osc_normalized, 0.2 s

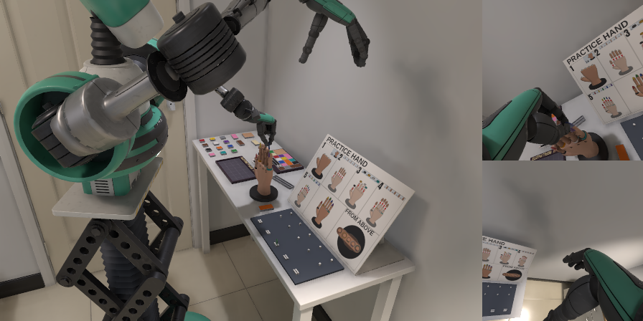R 491 14 630, 0 0 -100, 100 0 0, 96, tips 15 -12 123, 21 106 124, 4 106 125, -13 107 122, -28 104 102. L 379 372 260, 15 9 -99, -81 -56 -17, 0, tips 15 -42 124, 16 -54 125, 7 -45 63, -10 -43 55, -22 -42 51. Base. Camera 336 -772 792, -4 88 -47, 100 5 1

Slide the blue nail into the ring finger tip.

[0.000, 0.000, 0.000, 0.000, 0.000, 0.000, -1.00, 0.000, 0.000, 0.000, 0.000, 0.000, 0.000, 0.000, 0.000, 0.000, 0.000, 0.000, 0.000, 0.000, 0.000, 0.000, -0.044, 0.182, -0.026, 0.006, -0.010, 0.024, 1.00, 0.000, 0.000, 0.000, 0.000, 0.000, 0.000, 0.000, 0.000, 0.000, 0.000, 0.000, 0.000, 0.000, 0.000, 0.000, 0.000, 0.000, 0.000]
